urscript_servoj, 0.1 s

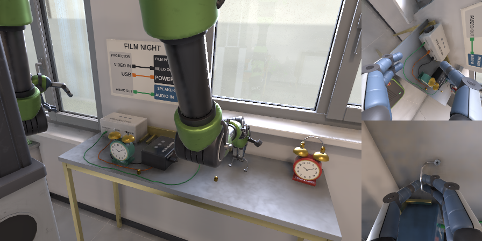R joints -7 19 61 -19 -21 -158, 706 -158 51, 34 0 -94, -94 2 -34, 0, tips 0 -9 146, 12 8 147, -12 8 147. L joints 76 7 99 82 -102 91, 374 576 241, 64 -12 -76, 65 -46 61, 76, tips 0 47 145, 12 -46 147, -12 -46 147. Torso joints 696. Base. Camera -186 -409 578, 78 49 -38, 54 -84 2
servoj([-0.1291, 0.3263, 1.0686, -0.3359, -0.3737, -2.7492]) # right
rq_move(254) # right
set_thumb([0.000, -0.009, 0.146]) # right
set_index([0.012, 0.008, 0.147]) # right
set_middle([-0.012, 0.008, 0.147]) # right
servoj([1.3227, 0.1304, 1.7212, 1.4233, -1.7718, 1.5941]) # left
rq_move(101) # left
set_thumb([0.000, 0.047, 0.145]) # left
set_index([0.012, -0.046, 0.147]) # left
set_middle([-0.012, -0.046, 0.147]) # left
set_torso([0.696])
set_base([0.000, 0.000, 0.0000])

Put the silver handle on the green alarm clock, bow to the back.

rq_move(255) # right
set_thumb([0.000, -0.002, 0.144]) # right
set_index([0.012, 0.003, 0.145]) # right
set_middle([-0.012, 0.003, 0.145]) # right
rq_move(102) # left
set_base([0.000, 0.000, 0.0002])
